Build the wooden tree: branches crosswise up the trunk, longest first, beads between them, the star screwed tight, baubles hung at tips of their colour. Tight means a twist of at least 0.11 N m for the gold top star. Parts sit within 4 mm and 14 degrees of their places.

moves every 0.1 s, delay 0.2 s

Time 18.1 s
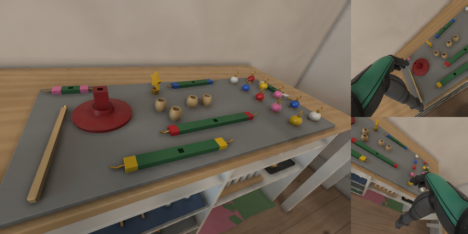C536 R607516303499600500470500595096t515488623i521606624m504606625r487607622l472604602e631533230 L486489293500600499530499404096t515512623i521394624m504394625r487393622l472396602e425480237 E481512

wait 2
Li501500500r500511501l500502501
Li502500500m501500500r500542494l502524507
Li502500500m502500500r502563467l506554496
Lr503549448l507560468
Ll504536455
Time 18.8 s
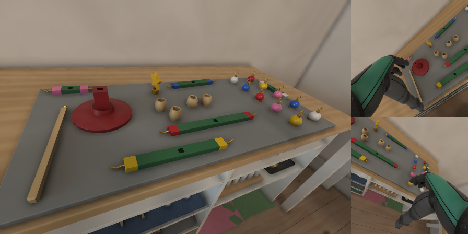C536 R607516303499600500470500595096t515488623i521606624m504606625r487607622l472604602e631533230 L486489293500600499530499404096t515512623i523395624m505394625r487426619l473413608e425480237 E481512

Ll501509466
Lr500500496l500499488
Lr500499495l501499495
Ll501499497
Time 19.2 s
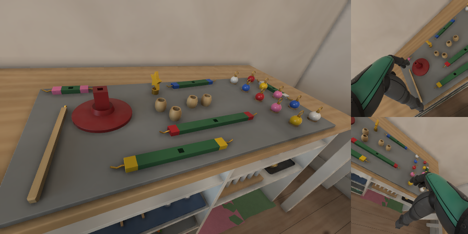C536 R607516303499600500470500595096t515488623i521606624m504606625r487607622l472604602e631533230 L486489293500600499530499404096t515512623i523394624m506394625r490461570l478462563e425480237 E481512

Ri501500500r500489501l500498501 Lr500500498l500500498
Ri502500500m501500500r500458494l502476507 Lr500500499l500500499
Rm502500500r502437467l506446496
Rm502500500r503452448l507440467
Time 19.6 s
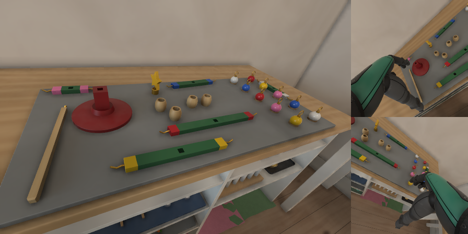C536 R607516303499600500470500595096t515488623i522605624m504606625r487598623l472602604e631533230 L486489293500600499530499404096t515512623i523394624m506394625r490460567l479461560e425480237 E481512

Ri501500500l505464455
Rl501491467
Rl500501486
Ri500498501r500500495l500501495 Li500502501
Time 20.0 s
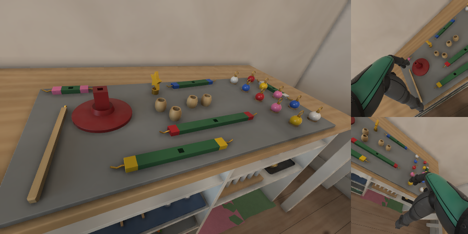C536 R607516303499600500470500595096t515488623i523605624m506606625r490540572l479537569e631533230 L486489293500600499530499404096t515512623i523394624m506394625r490460566l479461560e425480237 E481512

R498504502501499501500t500506501i500491501m500494500l500501497 Lt500494501i500509501m500506500
R494510504502496501500t500511501i500486501m500488500e500507497 Lt500489501i500514501m500512500
R488520509504493502500t500512501i500488500m500488500e500516495 Lt500489501i501512500m500512500
R481530516507489503500t500512500i500490500m500488500e500521490 Lt500488500i501510500m500512500
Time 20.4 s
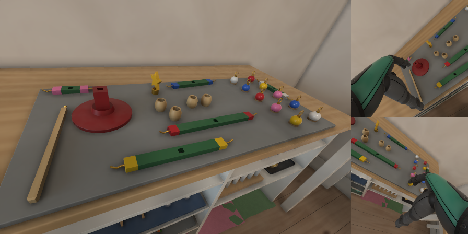C536 R606517304498600501469499595094t515492624i524598626m506602625r490540566l478539560e631533230 L486489293500600499530499404094t515508624i523402626m506398625r490460566l479461560e425480237 E481512

R474534521507486504500t500512500i500489500m500488500e499514490 L500499499t500488500i500511500m500512500
R468532524506484503500t500513500i500489500m500488500e500506495 Lt500488500i500511500m500512500
R463530527505484502500t500512500i500495500m500489500 L500500500t500488500i500505500m500512500
R461524529505484502500t500510499i500496499m500496499r500501499l501500499 Lt500490499i500504499m500504499r500499499l500500499
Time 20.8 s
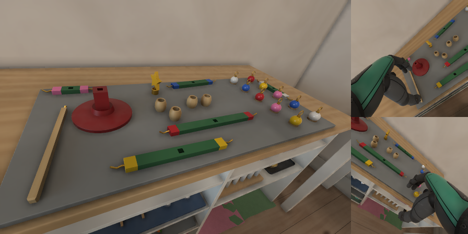C536 R597529311494599508454490588062t515508624i524583626m506586625r490540566l478539560e631539227 L486489292500600499530499404062t515493624i524417626m506414625r490460566l479461560e425480237 E481512

R460524529504483502500t500499500i500497500m500498500r500501500l501500500 Lt500501500i500503500m500501500r500499500l500500499
R459524530504483501500t500499500i500499500 Lt500499500m500502500l501500500
R459524531502483500500t501512499i500494500m500492499r500500499l500500499 Lt501489499i499506500m500507499r500500499l500500499
R458524531500483498500t500502500i500499500m500498500r500499500l500499500 Lt500498500i500501500m500502500r500500501l500500501
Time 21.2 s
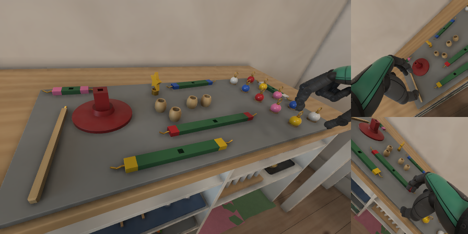C536 R580541324489599512434483573047t515516624i524577625m506579625r490541566l479539559e631539233 L486489293500600499530499405048t515485624i524423625m506421625r490459566l479461559e425481237 E481512

R458524531499482497500t500509499i500495499m500495499r500500499l500500499 Lt500492499i500504499m500504499r500500499l500500499
R458523530498482496500t499495501i500502500m500502501r500500501l500500501 Lt499505501i500498500m501498501r500500501l500500501
R461517520497482495500 Li500498500
R464509504497482495500
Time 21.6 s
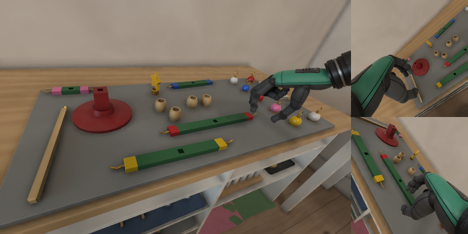C536 R562551337490599508417487554035t515523624i524573625m506574625r490540565l479539559e628534249 L486489293500600499530499404036t515477624i524427625m506427624r490460565l479461559e425480237 E481512

R469498484498482495500 Lm500499500
R474488468498483495500
R480485466498486496500
R487489474498490497500
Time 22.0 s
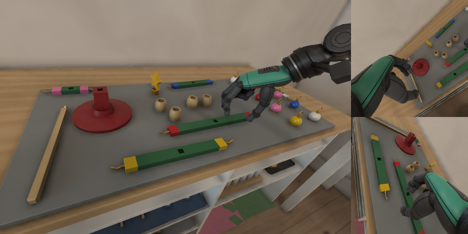C536 R548554335496600502405496530043t514518625i524576625m506576626r490540566l479539560e621529263 L486489293500600499530499404044t515483625i523424625m507424625r490460566l479461560e425480237 E481512

R493494485498494499500
R497498494
hold
R500499500500500500500
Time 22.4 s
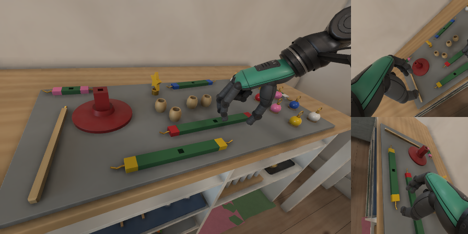C536 R543550326500600500402500517043t514518625i524576625m506576626r490540566l479539560e620527265 L486489293500600499530499404044t515483625i523424625m507424625r490460566l479461560e425480237 E481512

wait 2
R500499499 L500499499
R500494499e500495499 L500494498e501501504
R500487498501500500500e501484496 L501487497501500500500e502498507
R500480498e501472493 L501481497e503491507
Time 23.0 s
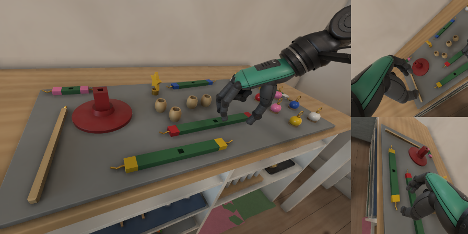C536 R543549325500600500402500517043t514518625i524576625m506576626r490540566l479539560e620527265 L486489293500600499530499404044t515483625i523424625m507424625r490460566l479461560e425481237 E481512

R500475498e500464493 L501476496e503485504
R500472499e499460493 L501473497e505483503
R500472499500500501500e499460493 L500472499e506482502
R500474500e499461493 L500475501500500501500e505482500
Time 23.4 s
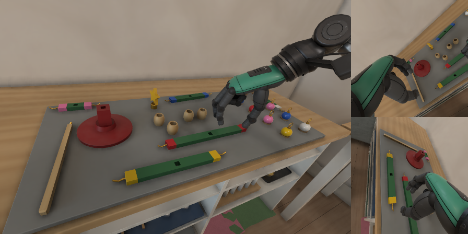C533 R541551331500600501401500517043t514518625i524576625m506576626r490540566l479539560e619528269 L484491296500600500530501405044t515483625i523424625m507424625r490460566l479461560e425488245 E481512

R500478500e499463494 L500478501e503481498
R500479500e498464495 L500479500e502481497
R500478499e498464495 L500478500e503481497
R499478500e497464495 L500478500e503482497
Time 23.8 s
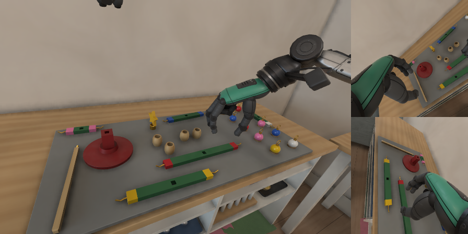C529 R538555338499600501401499516043t514518625i524576625m506576626r490540566l479539560e616526274 L482495303499600500531501405044t515483625i523424625m507424625r490460566l479461560e425495251 E481512

R500480500e497466496 L499479501e503483498
R500481500e497468496 L499481501e502483497
R500481500e497469497 L500481501e502483497
R499480500e496468497 L500480501e503483497
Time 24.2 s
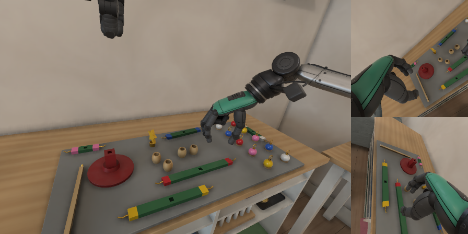C525 R536559345499600501401499516043t514518625i524576625m506576626r490540566l479539560e612525279 L479499310499600500531501405044t515483625i523424625m507424625r490460566l479461560e425500256 E481512

R500479500500500500500e496468497 L500479501e503482497
R500480500e495469498 L499480501500500499500e503483497
R500483501e495472499 L499482501e503485498
R499488501499500499500e496476499 L499488502499500500500e501487498
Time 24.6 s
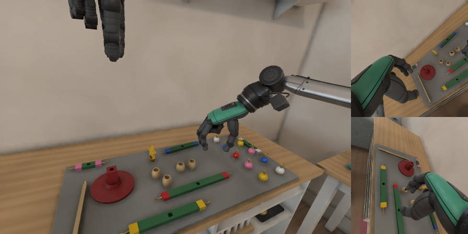C523 R533563351499600501401499515043t514518625i524576625m506576626r490540566l479539560e609523283 L477503316499600500532501405044t515483625i523424625m507424625r490460566l479461560e424505260 E481512

R500493501e496481500 L499494502e500490498
R500499501e498491500 L500499502
hold
hold
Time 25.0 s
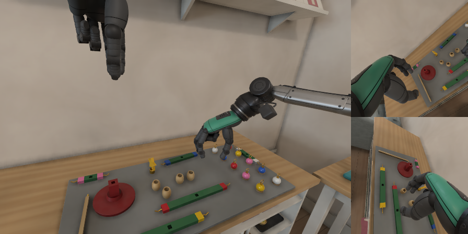C521 R532568355500600500401500515043t514518625i524576625m506576626r490540566l479539560e605521287 L475507321500600499532499405044t515483625i523424625m507424625r490460566l479461560e423508263 E481512

hold
hold
B501499502
B505494512
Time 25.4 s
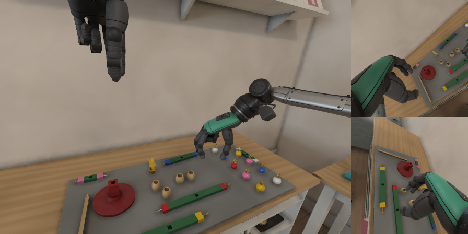C521 R532568355500600500401500515043t514518625i524576625m506576626r490540566l479539560e605521287 L475507321500600499532499405044t515483625i523424625m507424625r490460566l479461560e423508263 E481512

R500499500 B511487528
B518479543
B524473555
B528469564
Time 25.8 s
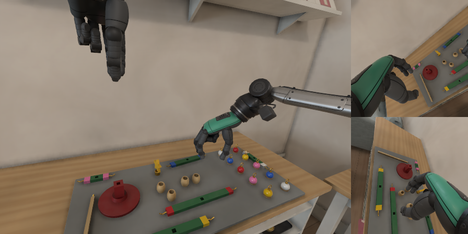C520 R532567355500600500401500515043t514518625i524576625m506576626r490540566l479539560e606521285 L475507321500600500532500405044t515483625i523424625m507424625r490460566l479461560e424508264 E481512

B530468569
B530468570
B528469566
B524473558
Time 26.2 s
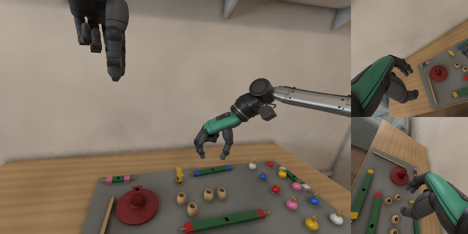C521 R532568355500600500401500515043t514518625i524576625m506576626r490540566l479539560e606521282 L475507321499600499532500405044t515483625i523424625m507424625r490460566l479461560e423508263 E481512

B519478546
B513484532
B507492516
hold
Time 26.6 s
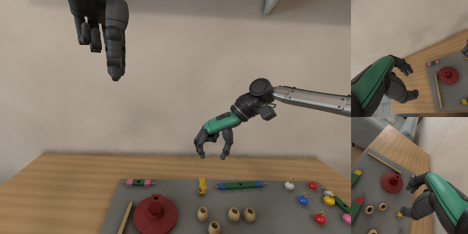C521 R532568355500600499401500515043t514518625i524576625m506576626r490540566l479539560e605521284 L475507321500600499532499405044t515483625i523424625m507424625r490460566l479461560e423508262 E481512

L498498496
hold
hold
hold
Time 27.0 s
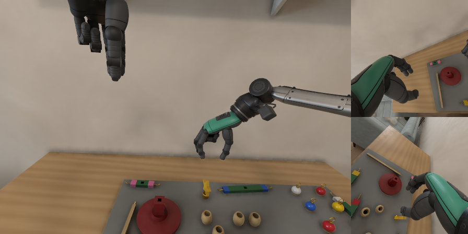C520 R532567355500600500401500515043t514518625i524576625m506576626r490540566l479539560e606521287 L475507321500600500532500405044t515483625i523424625m507424625r490460566l479461560e424508263 E481512

hold
hold
hold
hold
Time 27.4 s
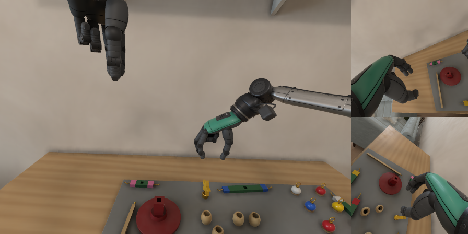C521 R532568355500600500401500515043t514518625i524576625m506576626r490540566l479539560e605521287 L475507321500600499532500405044t515483625i523424625m507424625r490460566l479461560e423508263 E481512

E499501
E486514
E461540
E435567
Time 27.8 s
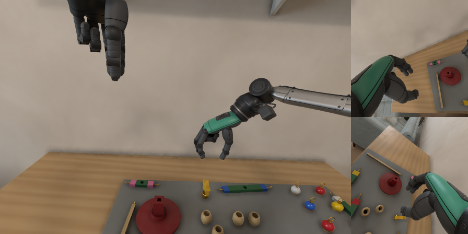C521 R531568355500600500401500515043t514518625i524576625m506576626r490540566l479539560e605521287 L475507321500600499532500405044t515483625i523424625m507424625r490460566l479461560e423508263 E481513

E421581
E429572
E455546
hold
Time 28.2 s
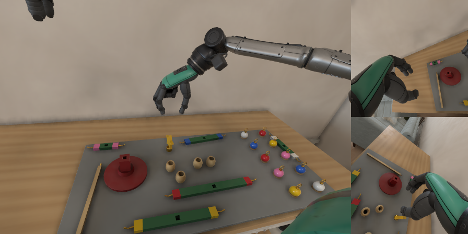C535 R497562360500600500401500489043t514518625i524576625m506576626r490540566l479539560e586515313 L451501312500600499555500417044t515483625i523424625m507424625r490460566l479461560e416502243 E466528

hold
hold
hold
hold
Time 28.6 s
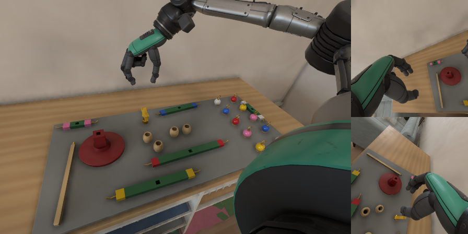C541 R482559360500600500402500478043t514518625i524576625m506576626r490540566l479539560e575513323 L442499307500600499564500423044t515483625i523424625m507424625r490460566l479461560e414500234 E460534

hold
L499509500500497500500t500495500i500503500m500504500e496501496
L498521499500494500500t500494500i500504500m500505500e493500493
L496537499500489500500t500494500i500504500m500505500e489498486
L494549499500484500500t500495499i500504500m500505500e490493482
L493557499500482500500i500504500m500504500e495489484
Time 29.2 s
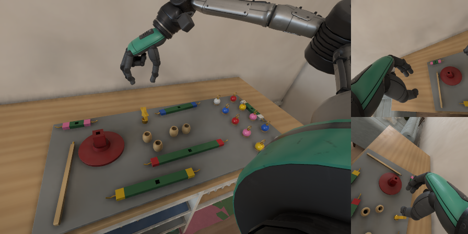C541 R482559360500600500402500478043t514518625i524576625m506576626r490540566l479539560e575513323 L441503307500600499567500426037t515479625i523427625m507427625r490460566l479461560e413500233 E460534

L493560499500481500500t501496499i500501500m500501499e499489488
L493561499500481500500t501487497i500505499m500505498r500500498l500500498e499499498
L493561499500481500500t500499500i500501500m500501500r499500500l501500500e498511508
L493562499500481500500t500493498i499505499m500505499r500500498l500500499e498518514
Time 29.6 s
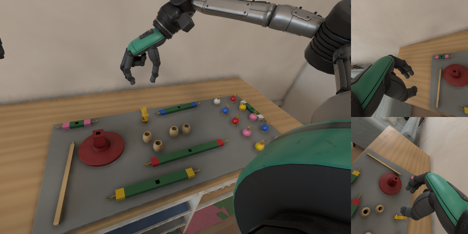C541 R482559360500600500402500478043t514518625i524576625m506576626r490540566l479539560e575513323 L438527307499600499584500446027t515474624i523431625m507432625r490460566l479461560e410496226 E460534

L493562500500481500500t499507502i500499501m500498501r500500501l500500501e503512514
L493561500500481500500e505511515
L493561499500481500500e504518518
L493561499500481501500e503524519
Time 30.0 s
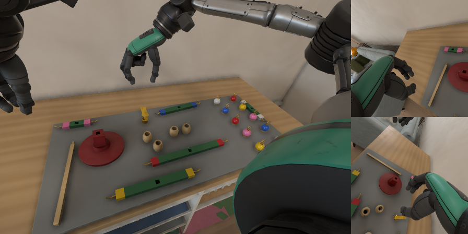C541 R482559359500600500402500478043t514518625i524576625m506576626r490540566l479539560e575513323 L436554306500600499596500471018t515468623i523435625m507435624r490460565l478461559e410501230 E460534

L493561499500481501500e504530521
L493561499500481500500e506532521
L493561499500481500500e505533517
L495557499501483500500e505539516
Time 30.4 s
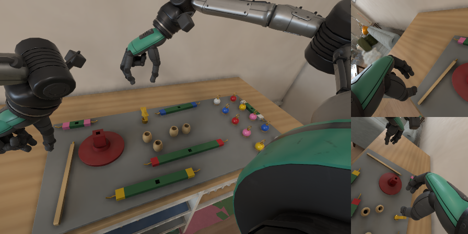C541 R482559359500600500402500478043t514518625i524576625m506576626r490540566l479539560e575513323 L432581306499600499600501500026t514474625i523433626m507433625r490460566l478461560e412511239 E460534

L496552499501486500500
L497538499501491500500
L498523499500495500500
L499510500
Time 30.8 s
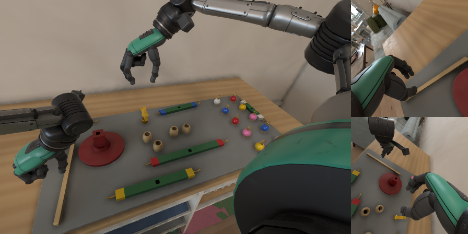C541 R482559360500600500402500478043t514518625i524576625m506576626r490540566l479539560e575513323 L430606306499600499597501525026t514474625i523433626m507433625r490460566l478461560e414527246 E460534

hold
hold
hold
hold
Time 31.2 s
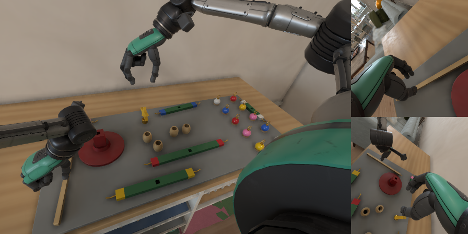C541 R482559360500600500402500478043t514518625i524576625m506576626r490540566l479539560e575513323 L429612306499600499596501529026t514474625i523433626m507433625r490460566l478461560e415531247 E460534

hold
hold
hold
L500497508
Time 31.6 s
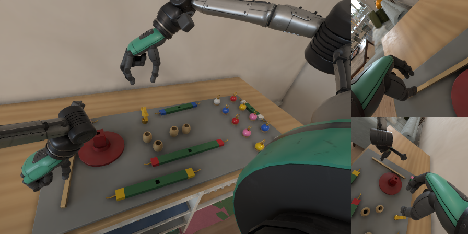C541 R482559360500600500402500478043t514518625i524576625m506576626r490540566l479539560e575513323 L429612305500600499596501529026t514474625i523433626m507433625r490460566l478461560e415531247 E460534

L499496519
L498496529500499500500
L498497534e521515514
L498501526e516517510
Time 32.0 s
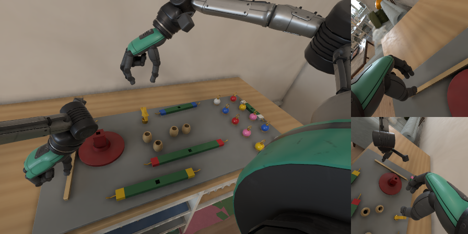C541 R482559360500600500402500478043t514518625i524576625m506576626r490540566l479539560e575513323 L429611309500600498596501529026t514474625i523433626m507433625r490460566l478461560e417532249 E460534

L499505513e509514505
L499504505501500500500
L500501501
hold
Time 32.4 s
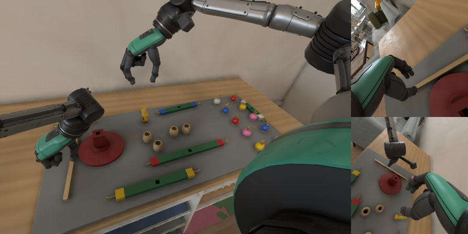C541 R482560359500600500402500478043t514518625i524576625m506576626r490540566l479539560e575513323 L428612320500600498595501530026t514474625i523433626m507433625r490460566l478461560e424538253 E460534

hold
L499505500
L499511500e500511499
L500518500e501519499
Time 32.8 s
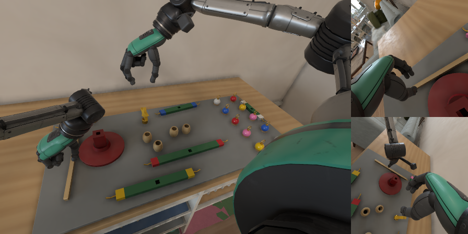C541 R481560360500600500402500478043t514518625i524576625m506576626r490540566l479539560e575513323 L428612320500600499595501530026t514474625i523433626m507433625r490460566l478461560e424539253 E460534

L500522499e502522499
L500520499e503519499
L500515500e503514499
hold
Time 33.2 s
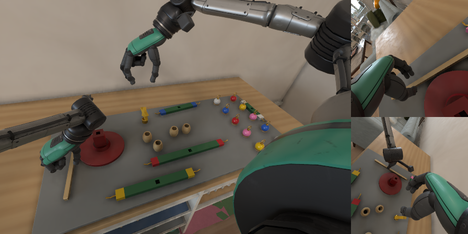C541 R482559359500600500402500478043t514518625i524576625m506576626r490540566l479539560e575513323 L428619320500600498595500530026t514474625i523433626m507433625r490460566l478461560e425545253 E460534

L501502500
hold
L500500500
Lt501496500i500504500m500502500
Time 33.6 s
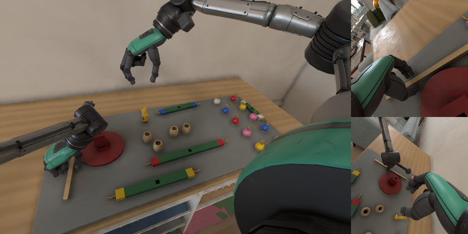C541 R482559360500600500402500478043t514518625i524576625m506576626r490540566l479539560e575513323 L428623320500600499595501530026t514474625i523433626m507433625r490460566l478461560e426549253 E460534

Lt501493500i500506500m500504500
Li500506500m500505500e499504498
Lt500495500i500506500m500505501
Lt500495500i500506500m500505500
Lt500495500i500507500m500505500
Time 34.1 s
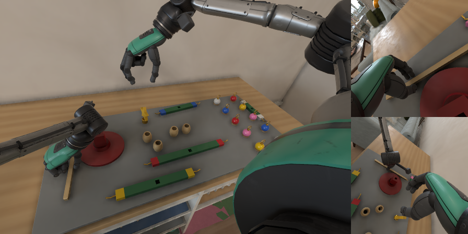C541 R482559360500600500402500478043t514518625i524576625m506576626r490540566l479539560e575513323 L428623320500600499595501530016t515468625i523438626m507436625r490460566l478461560e426550253 E460534

Lt500500499i500502499m500506499
Lt500500499m500506500
Lt500493498i499505498m500501499l500500499
Lt501487497i499507499m499501499r500500497l501500497
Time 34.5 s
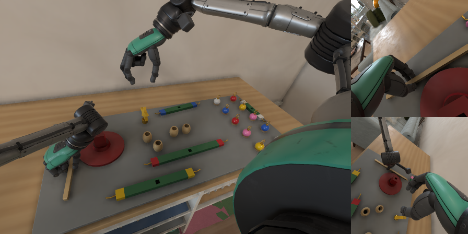C541 R482559360500600500402500478043t514518625i524576625m506576626r490540566l479539560e575513323 L428623320500600499595501530009t515466625i524442626m507442626r490460566l478461560e425550252 E460534

Lt501486497m499501498
Lt501488497m500503498r500500497l501499497
Lr500500497l501500497
Li499507497r500500497l500500498
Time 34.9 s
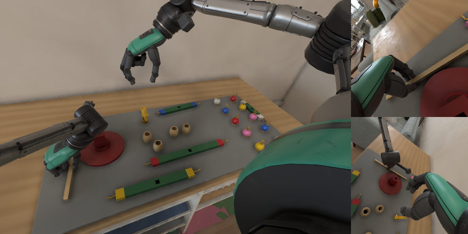C541 R482559360500600500402500478043t514518625i524576625m506576626r490540566l479539560e575513323 L428623320500600499595501530008t515465625i524443626m506442625r490460564l479461557e425550252 E460534

Lr500500497l500500498
L500499500
L500494500i498507498r500499497l500499498e498501498
L500486500e495502496
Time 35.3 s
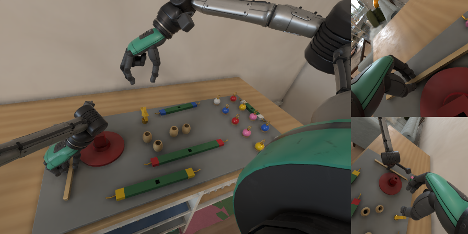C541 R482559360500600500402500478043t514518625i524576625m506576626r490540566l479539560e575513323 L428623320500600499595501530008t516465625i525443626m507442625r490460560l479460554e425550252 E460534

L500476500502501499500e490499494
L501470501504502498500r499499498l500499498
L502471502508505496500
L503478504512509494500
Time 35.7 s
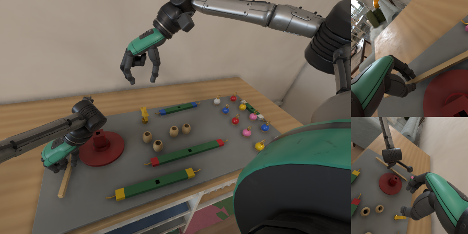C541 R482560360500600500402500478043t514518625i524576625m506576626r490540566l479539560e575513323 L428618320500600500596500529008t515465625i524443626m507442625r490459558l479459552e423550251 E460534

L503483506515512493500r500498499
L504485506517513492500
L504486506517513492500
L504487506517512492500
